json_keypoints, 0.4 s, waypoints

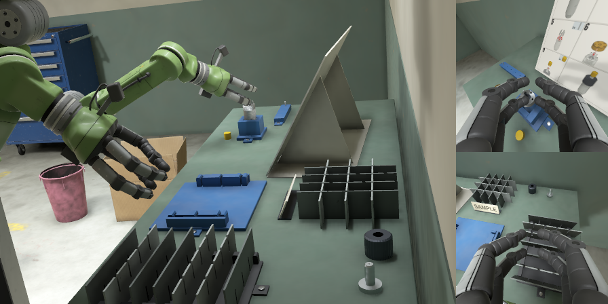R 597 -306 167, 69 16 -71, 23 -97 0, 17, tips 18 -16 146, 18 17 146, -18 17 146, -18 -17 146. L 584 391 126, 58 64 -51, 66 -73 -16, 9, tips 18 13 147, 18 -12 146, -18 -12 146, -18 12 146. Base. Camera 947 -1048 469, -28 91 -32, 96 25 -12
{"right": {"points": [513.8, -325.2, 252.1, 592.3, -287.6, 167.4, 600.8, -323.7, 167.5], "thumb": [18.4, -16.4, 146.2], "index": [18.4, 16.7, 146.1], "middle": [-18.4, 16.7, 146.1], "ring": [-18.4, -16.7, 146.1]}, "left": {"points": [515.0, 314.7, 187.6, 593.5, 380.7, 123.7, 574.5, 401.6, 128.3], "thumb": [18.4, 12.7, 146.8], "index": [18.4, -12.0, 146.1], "middle": [-18.4, -12.4, 146.3], "ring": [-18.4, 12.4, 146.4]}, "base": [0.0, 0.0, 0.000]}

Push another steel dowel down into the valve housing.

{"right": {"points": [515.5, -324.2, 251.9, 593.8, -286.7, 167.0, 602.4, -323.1, 167.1], "thumb": [18.4, -16.6, 146.2], "index": [18.4, 17.0, 146.2], "middle": [-18.4, 17.0, 146.2], "ring": [-18.4, -17.0, 146.2]}, "left": {"points": [516.1, 318.3, 170.4, 593.8, 383.5, 104.7, 575.2, 404.1, 109.3], "thumb": [18.4, 11.8, 146.1], "index": [18.4, -11.5, 146.2], "middle": [-18.4, -15.3, 149.5], "ring": [-18.4, 12.7, 146.4]}, "base": [-0.1, -0.1, 0.000]}
